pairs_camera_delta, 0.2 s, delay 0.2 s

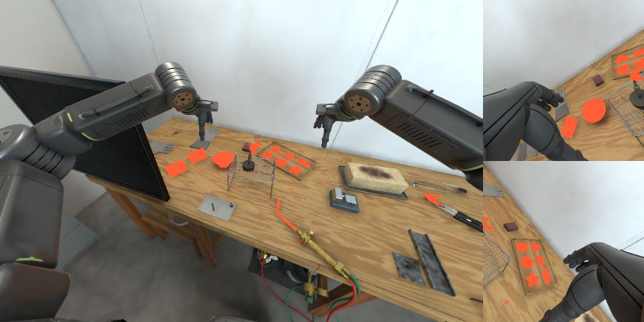R 248 -84 506, 0 69 72, 11 -72 69, 81, tips 13 -11 103, 18 88 105, 3 90 105, -10 90 102, -23 85 87. L -118 -108 538, 0 69 73, -11 72 -68, 81, tips 13 10 103, 18 -87 105, 4 -89 105, -11 -90 102, -23 -87 86. Base. Head 9 41. Camera 1408, 0 -75 -66

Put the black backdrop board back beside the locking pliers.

R: position x=+0 y=-39 z=-35 thumb thumb_x=+0 thumb_y=+0 thumb_z=+0 index index_x=+0 index_y=+1 index_z=+0 middle middle_x=+0 middle_y=+0 middle_z=+0 ring ring_x=+0 ring_y=+0 ring_z=+0 little little_x=-1 little_y=+3 little_z=-2 | L: position x=+0 y=-39 z=-34 thumb thumb_x=+0 thumb_y=+0 thumb_z=+0 index index_x=+0 index_y=-1 index_z=+0 middle middle_x=+0 middle_y=+0 middle_z=+0 ring ring_x=+0 ring_y=+1 ring_z=+0 little little_x=+0 little_y=-1 little_z=-1 | base forward=+0 left=+0 turn_left=+0.0 | head pan=-0.1 tilt=+0.0
